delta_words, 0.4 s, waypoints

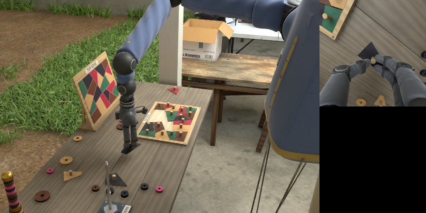R -135 883 1304, -1 100 1, 28 1 -96, 8, tips 0 -16 176, 15 15 178, -15 15 178. Base. Camera 966, 0 48 88, 100 0 0

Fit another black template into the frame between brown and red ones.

R right 82 down 1 away 120 ccw 16 tipright 1 close 2t500501500i500499500m500501500 B500500500
